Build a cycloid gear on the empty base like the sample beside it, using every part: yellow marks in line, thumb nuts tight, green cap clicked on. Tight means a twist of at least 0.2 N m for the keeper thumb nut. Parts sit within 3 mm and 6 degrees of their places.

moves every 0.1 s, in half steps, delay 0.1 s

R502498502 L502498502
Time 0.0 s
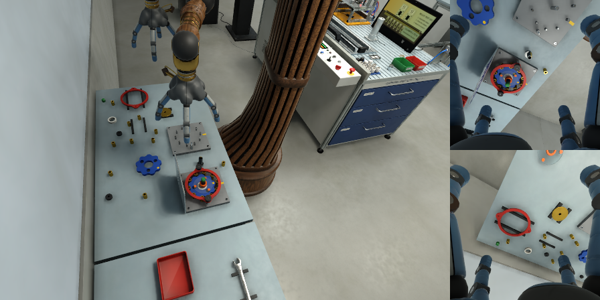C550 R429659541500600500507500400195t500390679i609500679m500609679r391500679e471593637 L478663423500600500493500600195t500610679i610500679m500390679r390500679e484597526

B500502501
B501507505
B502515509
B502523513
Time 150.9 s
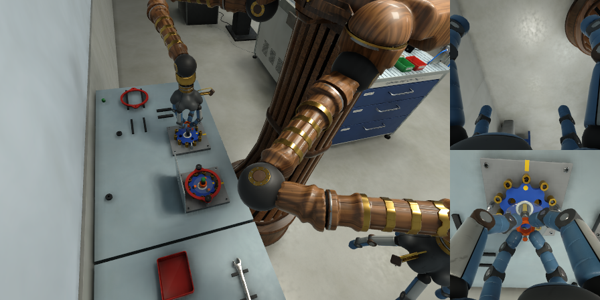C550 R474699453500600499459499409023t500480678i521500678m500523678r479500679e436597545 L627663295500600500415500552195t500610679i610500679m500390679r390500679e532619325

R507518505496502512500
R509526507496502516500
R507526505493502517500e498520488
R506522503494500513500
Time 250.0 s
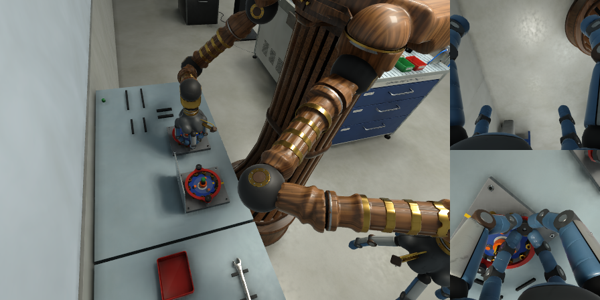C550 R480711435500600500401500485019t500481679i519500678m500519678r480500678e473678532 L627663294500600500415500552195t500610679i610500679m500390679r390500679e532620324

R500502502500596500500t501514492e500498500
R500502502498596502500t501514492e500500500
R500502502498590502500t501514492e500500500
R500502502500558500500t501514492m501479488e498498500
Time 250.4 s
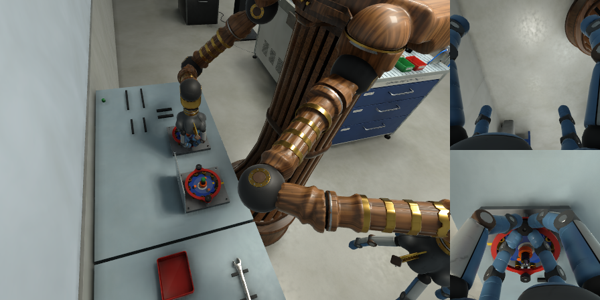C550 R480711435500600500416500554019t500481678i519501678m500520679r480500678e473678532 L627663294500600500415500552195t500610679i610500679m500390679r390500679e532620324

R500502502500522500500t501514492
Rt501514492
Rt501514492i490501495
Rt501511494i492501496m501483490r509499495
Rt500504498i497500499m500493497r504500499e490492503
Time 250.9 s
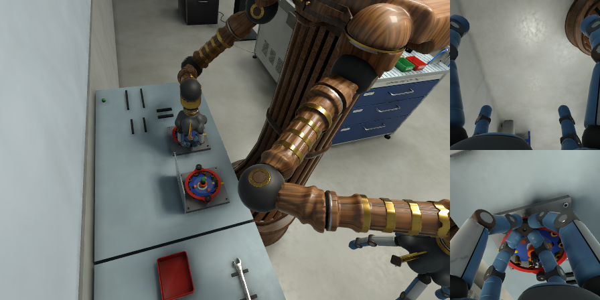C550 R480711435500600500426500568019t500481678i519501678m501520679r480500678e473678532 L627663294500600500415500552195t500610679i610500679m500390679r390500679e532620324

R500502502500496500500t500499500i501500500m500501500r499500500e477480505
R500502502500486500500t500499500i501500500m500501500r499500500e463464507
R500502502498476500500t500498500i502500500m500501500r498500500e448448511
R500500502498462500500t500498500i502500500m500502500r498500500e438434511
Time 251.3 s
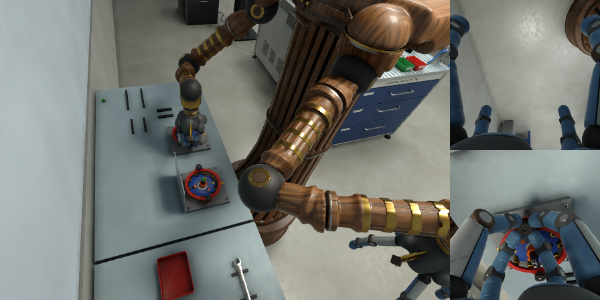C550 R480711435500600501423499564023t500479679i521501678m500522679r478500679e468674533 L627663294500600500415500552195t500610679i610500679m500390679r390500679e532620324

R500498502500448500500t500496500i504500500m500504500r496500500
R501498504500434498500i503500500m501504499e455444502
R501498504500414498500m500502500
R499498504498400498500t500499500i501500500m500501500e450426499
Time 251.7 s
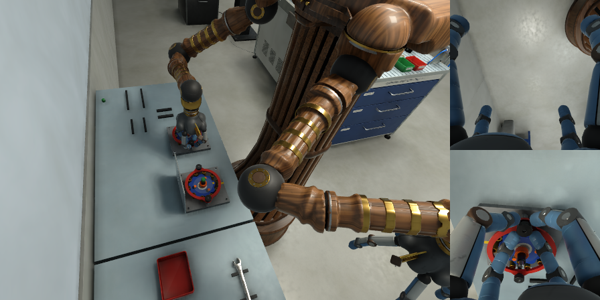C550 R480712435499600501405499531030t500476679i524501678m500525679r475500679e457661534 L627663294500600500415500552195t500610679i610500679m500390679r390500679e532620324

R500498502498396498500t500499500i501500500
R500496502500394500500i501499501
R501496504500394500500t500499500i501499501e459428488
R501498504500400498500
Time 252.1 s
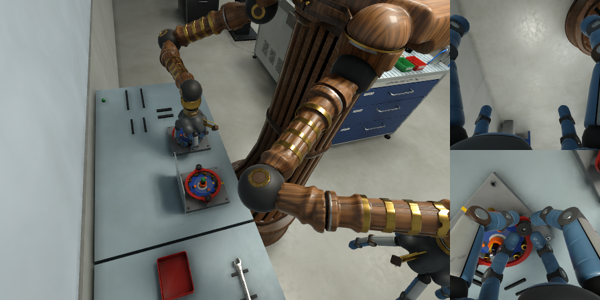C550 R480712435499600500411499454032t500474679i525500678m500526679r474500679e446646533 L627663294500600500415500552195t500610679i610500679m500390679r390500679e532620324

R502498502500410498500i501500500
R500498502500416498500e485466494
R500498502500412498500
R502500502500406498500
